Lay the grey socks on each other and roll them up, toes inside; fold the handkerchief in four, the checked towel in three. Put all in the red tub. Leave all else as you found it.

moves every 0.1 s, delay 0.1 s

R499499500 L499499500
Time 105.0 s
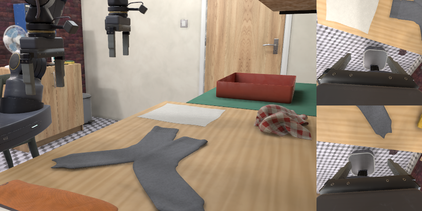C513 R428533435500600500474500404110e355449422 L466516510500600500474500403110e402451556

R499500500 L499500500
Re502497500 Le501497500
Re504493500 Le502492500
Re506489500 Le502488500
Re507487499 Le503486499
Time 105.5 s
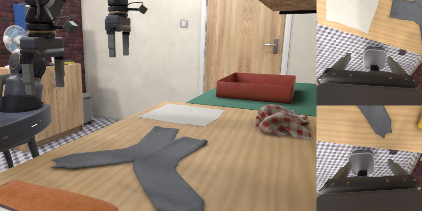C513 R428533435500600500474500404110e356448422 L466516510500600500474500403110e403449556

R499501501e508485499 Le503484499
Re509483500 Le504482499
R499500500e510481500 Le504481499
Re511482499 Le505481499
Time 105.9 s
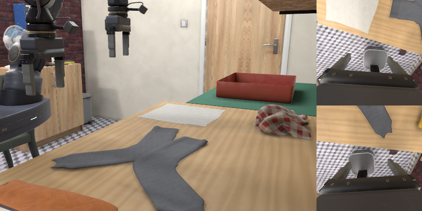C513 R428534435500600500474500404110e359441421 L466516510500600500474500403110e404443556

Re511483499 Le505482498
Re510484499 Le505483498
R499499500e510485500 Le505484498
Re508488500 Le505487498
